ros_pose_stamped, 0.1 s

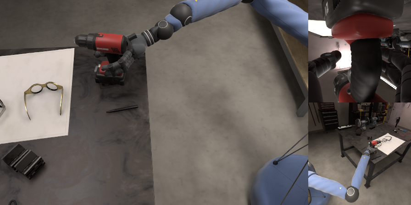R 1043 -304 1007, 90 39 -21, -38 92 9, 77, tips 0 -51 177, 15 49 178, -15 49 178. Camera 905 489 1822, -4 -59 -81, -100 6 1
pose: {position: {x: 1.0430, y: -0.3042, z: 1.0070}, orientation: {x: -0.124, y: 0.768, z: 0.157, w: 0.608}}
gripper: {position: 0.0773}
thumb: {thumb_x: 0.0000, thumb_y: -0.0508, thumb_z: 0.1770}
index: {index_x: 0.0152, index_y: 0.0491, index_z: 0.1785}
middle: {middle_x: -0.0152, middle_y: 0.0488, middle_z: 0.1783}

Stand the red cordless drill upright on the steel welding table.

pose: {position: {x: 1.0428, y: -0.3042, z: 1.0071}, orientation: {x: -0.124, y: 0.768, z: 0.157, w: 0.608}}
gripper: {position: 0.0954}
thumb: {thumb_x: 0.0000, thumb_y: -0.0600, thumb_z: 0.1768}
index: {index_x: 0.0152, index_y: 0.0586, index_z: 0.1782}
middle: {middle_x: -0.0152, middle_y: 0.0584, middle_z: 0.1780}
